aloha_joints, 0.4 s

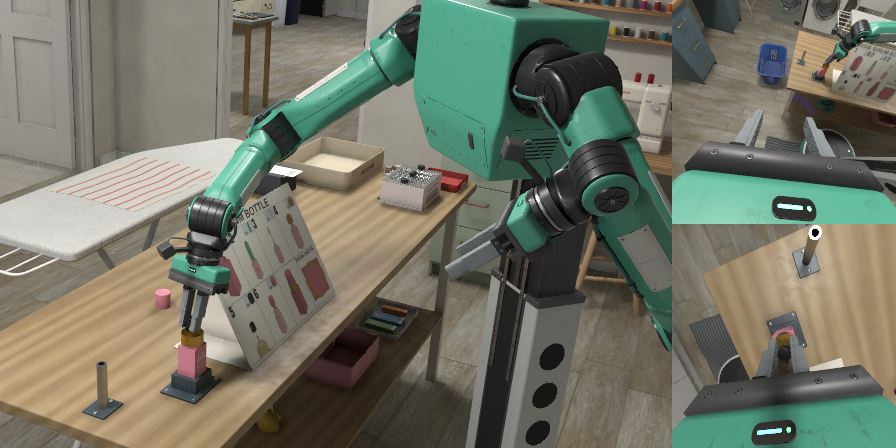R joints 48 24 -74 82 -133 68 24, 621 -71 145, 22 14 -97, 54 -84 0, 18. L joints -13 43 51 125 -88 98 -33, 398 477 492, 54 -50 -68, -68 -74 0, 60. Torso joints 898. Camera 976 1333 923, -39 -85 -36, -92 39 7
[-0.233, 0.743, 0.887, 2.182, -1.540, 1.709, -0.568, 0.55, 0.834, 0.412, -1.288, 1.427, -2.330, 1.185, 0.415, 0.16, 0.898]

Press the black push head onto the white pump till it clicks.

[-0.234, 0.743, 0.887, 2.182, -1.541, 1.708, -0.568, 0.55, 0.833, 0.409, -1.289, 1.419, -2.330, 1.182, 0.413, 0.49, 0.898]
